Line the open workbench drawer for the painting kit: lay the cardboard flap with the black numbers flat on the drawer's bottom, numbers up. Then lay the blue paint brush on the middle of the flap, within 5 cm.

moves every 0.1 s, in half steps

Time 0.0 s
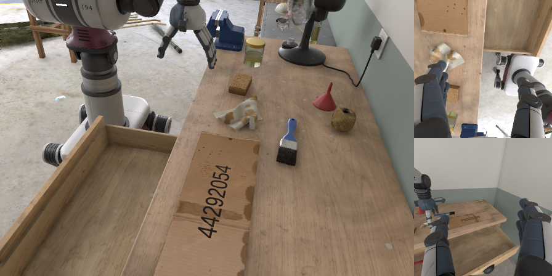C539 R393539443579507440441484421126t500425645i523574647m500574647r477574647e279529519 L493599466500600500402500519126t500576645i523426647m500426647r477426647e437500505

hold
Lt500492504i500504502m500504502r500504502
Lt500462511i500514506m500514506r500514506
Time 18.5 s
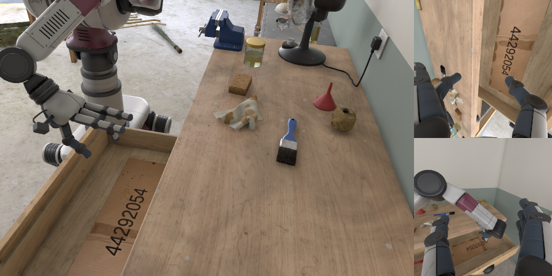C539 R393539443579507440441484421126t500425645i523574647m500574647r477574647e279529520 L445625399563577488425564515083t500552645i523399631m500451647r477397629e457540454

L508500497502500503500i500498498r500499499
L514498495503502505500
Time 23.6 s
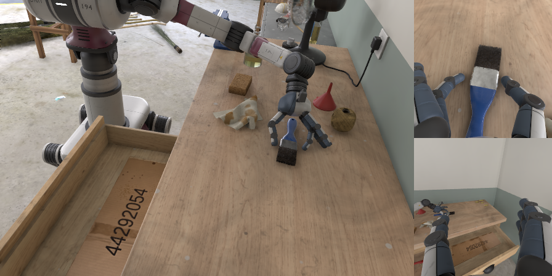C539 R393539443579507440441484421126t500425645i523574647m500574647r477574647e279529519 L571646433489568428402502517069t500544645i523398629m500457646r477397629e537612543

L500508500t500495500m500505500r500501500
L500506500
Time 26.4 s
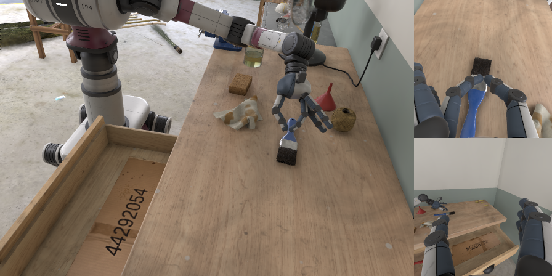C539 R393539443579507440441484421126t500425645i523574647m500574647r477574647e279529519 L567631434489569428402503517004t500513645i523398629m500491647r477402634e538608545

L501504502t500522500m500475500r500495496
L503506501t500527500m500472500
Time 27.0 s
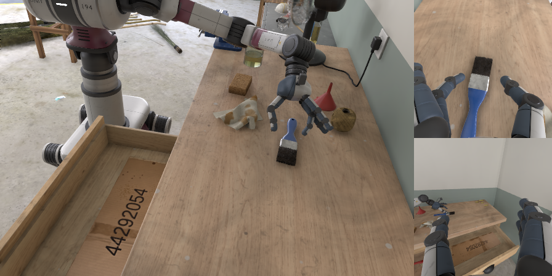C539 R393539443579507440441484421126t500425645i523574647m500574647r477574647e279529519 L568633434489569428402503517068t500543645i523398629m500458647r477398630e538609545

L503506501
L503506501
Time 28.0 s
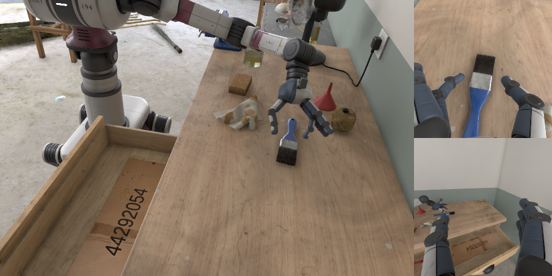C539 R393539443579507440441484421126t500425645i523574647m500574647r477574647e279529519 L569636434489569428402503517069t500544645i523398629m500457647r477398630e538609545

L503506501
hold
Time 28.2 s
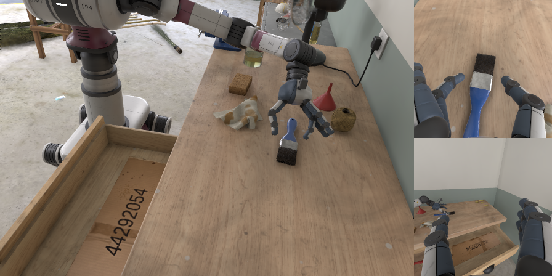C539 R393539443579507440441484421126t500425645i523574647m500574647r477574647e279529519 L570636434489569428402503517069t500544645i523398629m500457647r477398630e538609545

L502504499
L503506501
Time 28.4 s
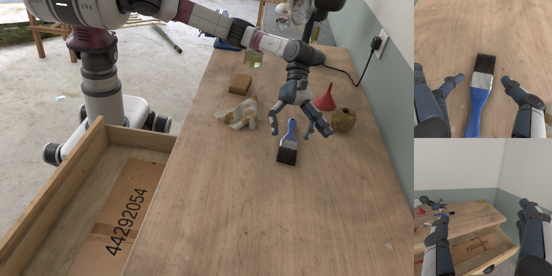C539 R393539443579507440441484421126t500425645i523574647m500574647r477574647e279529519 L570637434489569428402503517069t500544645i523398629m500457647r477398630e538609545

L503510501
L504526499
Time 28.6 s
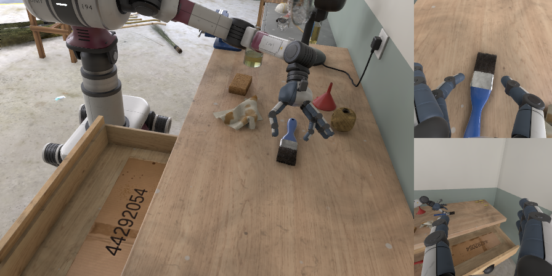C539 R393539443579507440441484421126t500425645i523574647m500574647r477574647e279529519 L570638434489569428402503517069t500544645i523398629m500457647r477398630e538610545

L504540499
L503542501
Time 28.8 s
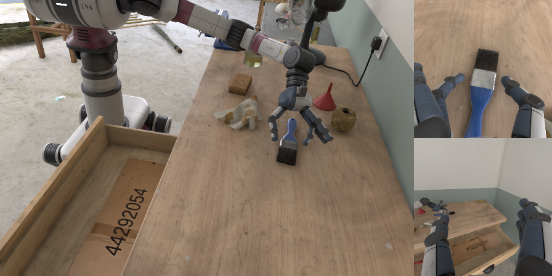C539 R393539443579507440441484421126t500425645i523574647m500574647r477574647e279529519 L570643434489569428402502517069t500544645i523398629m500457647r477398630e538611544

L501534502
L500518500
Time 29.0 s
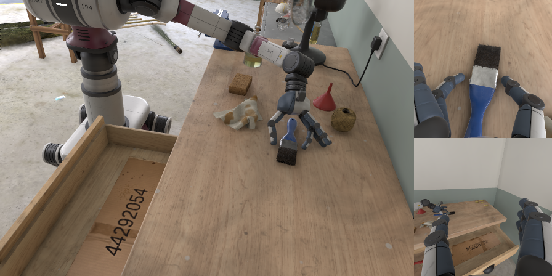C539 R393539443579507440441484421126t500425645i523574647m500574647r477574647e279529519 L571646434489568428402502517069t500544645i523398629m500457647r477398630e537612544

L500506500
hold
Lt500501500
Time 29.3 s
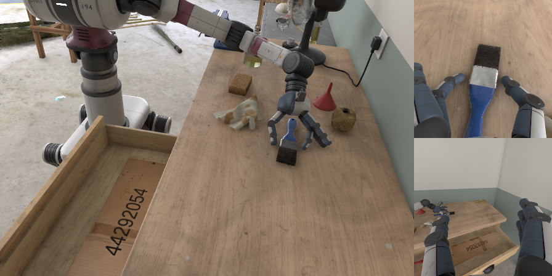C539 R393539443579507440441484421126t500425645i523574647m500574647r477574647e279529519 L571646434489568428402502517069t500544645i523398629m500457647r477398630e537612544

Lt500499500m500501500
Lt500495500m500505500
hold
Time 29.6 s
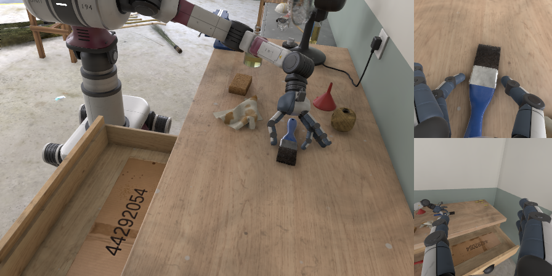C539 R393539443579507440441484421126t500425645i523574647m500574647r477574647e279529519 L570646434489568428402502517066t500544645i523398629m500460647r477398630e537612544

Lm500505500
Lt500495500m500505500
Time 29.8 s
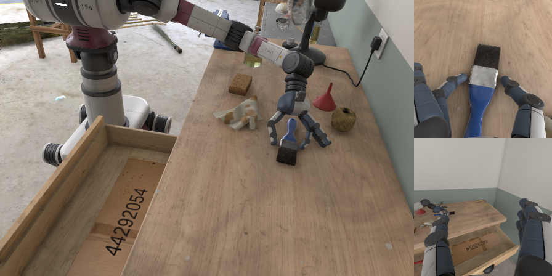C539 R393539443579507440441484421126t500425645i523574647m500574647r477574647e279529519 L570646434489568428402502517063t500543645i523398629m500462647r477398630e537612544

Lt500495500m500505500
Lt500499500m500505500
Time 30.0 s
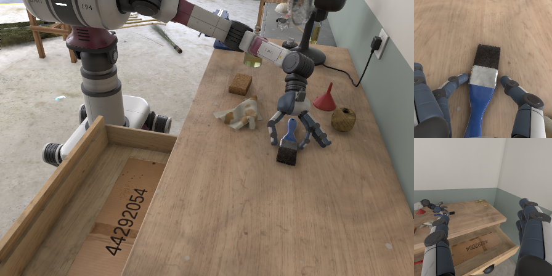C539 R393539443579507440441484421126t500425645i523574647m500574647r477574647e279529519 L570646434489568428402502517059t500542645i523398629m500465647r477398630e537612544

Lt500501500m500505500
Lm500506500
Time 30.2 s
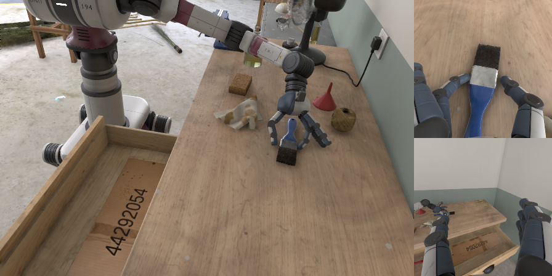C539 R393539443579507440441484421126t500425645i523574647m500574647r477574647e279529519 L570646434489568428402502517057t500542645i523398629m500468647r477398630e537612544

Lm500506500
Lm500506500
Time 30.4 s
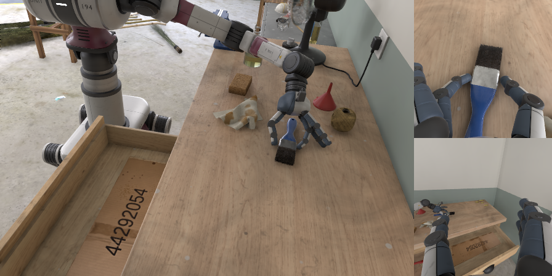C539 R393539443579507440441484421126t500425645i523574647m500574647r477574647e279529519 L571646434489568428402502517054t500542645i523398629m500471647r477398630e537612544

Lm500506500
Lm500506500
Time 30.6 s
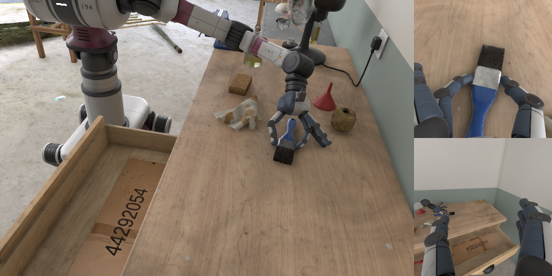C539 R393539443579507440441484421126t500425645i523574647m500574647r477574647e279529519 L571646434489568428402502517051t500543645i523398629m500474647r477398630e537612544

Lm500506500
Lt500498500m500503499
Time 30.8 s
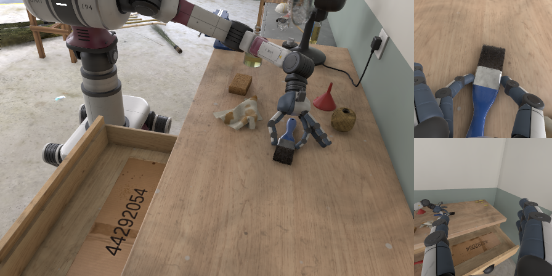C539 R393539443579507440441484421126t500425645i523574647m500574647r477574647e279529519 L571646434489568428402502517049t500543645i523398629m500476647r477398630e537612544

Lt500486498i500503503m500519493r500502501
Lt500474495i500506505m500533484r500505504
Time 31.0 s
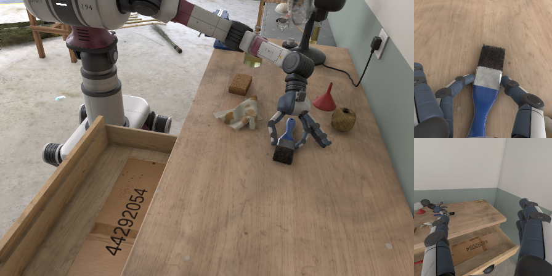C539 R393539443579507440441484421126t500425645i523574647m500574647r477574647e279529519 L570646434489568428402502517047t500542645i523398630m500478646r477399631e537612544

Lt500467491i500506505m500541477r500507506
Li500506505m500539479r500508506
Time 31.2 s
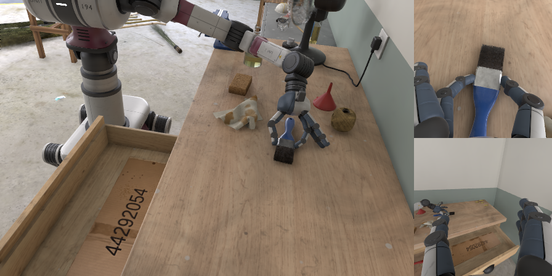C539 R393539443579507440441484421126t500425645i523574647m500574647r477574647e279529519 L571646434489568428402503517045t500541645i523402633m500479646r477401632e537612545

L500502500t500467491i500506505m500540479r500508506
L500496500i500507505r500508506
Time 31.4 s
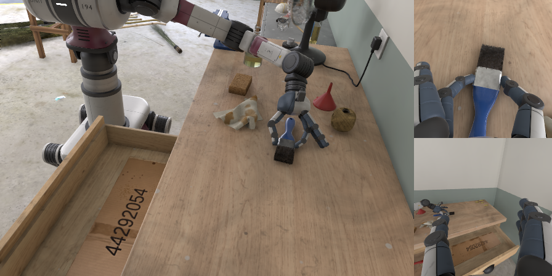C539 R393539443579507440441484421126t500425645i523574647m500574647r477574647e279529519 L571645434490569428402503517045t500540644i523406636m500478646r477403634e537612545

L497486499i500507505r500506505
L493474500r500507505
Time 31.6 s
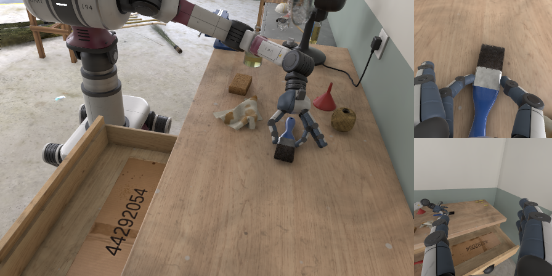C539 R393539443579507440441484421126t500425645i523574647m500574647r477574647e279529519 L571644434490569428402503517045t500540644i523409639m500478646r477406636e537612545

L490458502i500505503r500506504
L485446503
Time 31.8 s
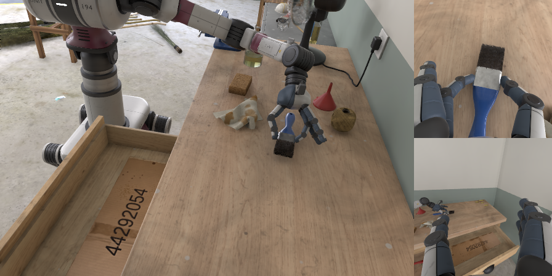C539 R393539443579507440441484421126t500425645i523574647m500574647r477574647e279529519 L569639434489569428402503517045t500540644i523413641m500478646r477413641e537611545

L485446503
L488456501i500503501r500497498
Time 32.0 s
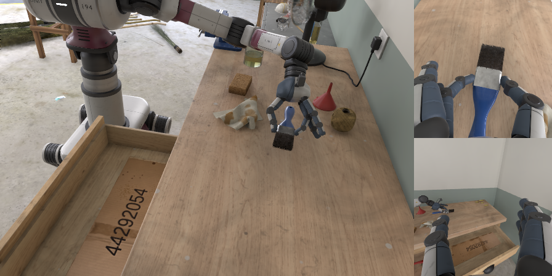C539 R393539443579507440441484421126t500425645i523574647m500574647r477574647e279529519 L568633435489569428402503517045t500540644i523414642m500478646r477416643e538609546

L493474500
Li500503501
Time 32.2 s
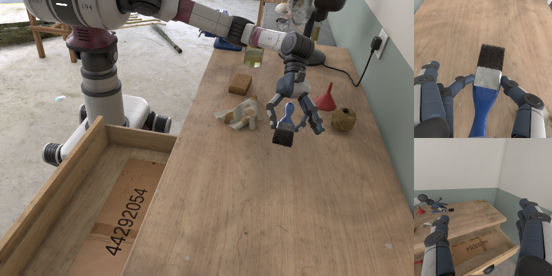C539 R393539443579507440441484421126t500425645i523574647m500574647r477574647e279529519 L567631435489569428402503517045t500540644i523417643m500478646r477415642e538608546

Li500505502
hold
hold
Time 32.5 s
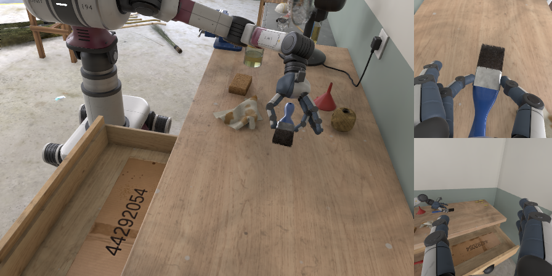C539 R393539443579507440441484421126t500425645i523574647m500574647r477574647e279529519 L567631435489569428402503517045t500540644i523420644m500478646r477414642e538608546

L470500492
L438500480
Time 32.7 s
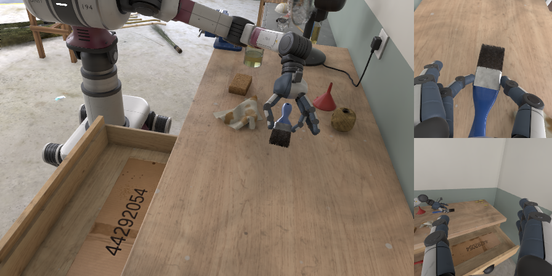C539 R393539443579507440441484421126t500425645i523574647m500574647r477574647e279529519 L563631433489569428402503517045t500540644i523421644m500478646r477414642e538608546

L415500472
L405500468500498500500
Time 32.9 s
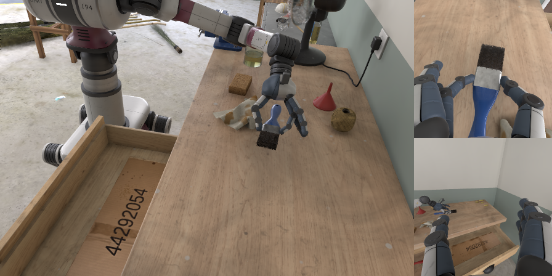C539 R393539443579507440441484421126t500425645i523574647m500574647r477574647e279529519 L553631430490569428401503517045t500540644i523421644m500478646r477414642e538608547

L400500467502498499500
L398498466499498498500e505496482
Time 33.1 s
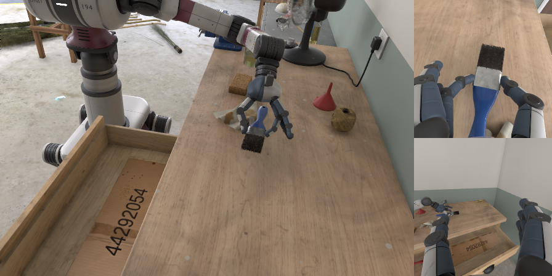C539 R393539443579507439441484421126t500425645i523574647m500574647r477574647e279529519 L543631427491569428401503516045t500540644i523421644m500478646r477414642e539607546

L398498466499498498500e506496477
L397498467
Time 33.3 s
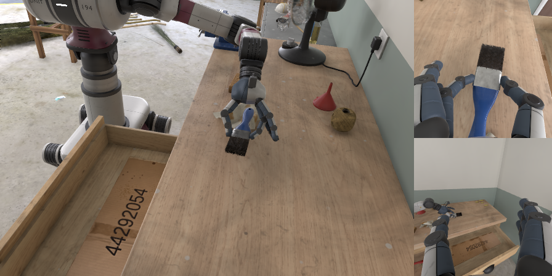C539 R393539443579507439441484421126t500425645i523574647m500574647r477574647e279529520 L532631423492569428401504515045t500540644i523421644m500478646r477414642e539607544

L397498467500498500500
L398500466
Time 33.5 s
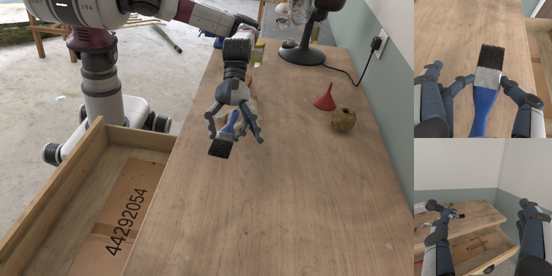C539 R393539443579507439441484421126t500425645i523574647m500574647r477574647e279529520 L524631421493569428401504514045t500540644i523421644m500478646r477414642e540605540

L398500466500498500500
L398500466
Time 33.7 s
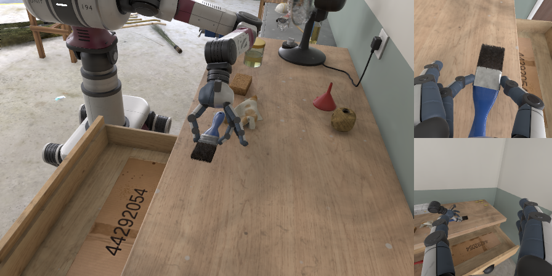C539 R393539443579507439441484421126t500425645i523574647m500574647r477574647e279529520 L510631416494569428401505513045t500540644i523421644m500478646r477414642e542601534

L400498467502498499500
L400498467
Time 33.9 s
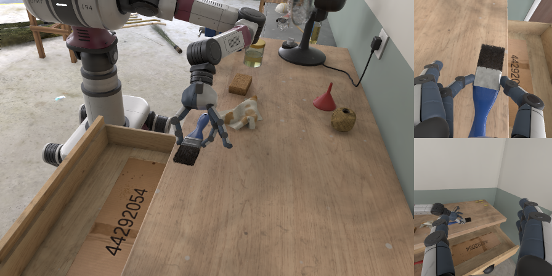C539 R393539443579507439441484421126t500425645i523574647m500574647r477574647e279529520 L502631413494569428401505513045t500540644i523421644m500478646r477414642e543595525

L398498466500498500500
L398500466500498500500
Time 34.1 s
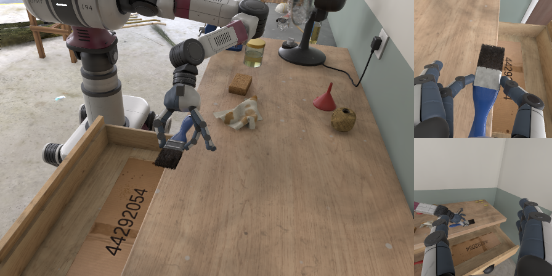C539 R393539443579507439441484421126t500425645i523574647m500574647r477574647e279529520 L491631410495569428401506512045t500540644i523421644m500478646r477414642e543586514

L398498466500498500500
L400498467500498500500
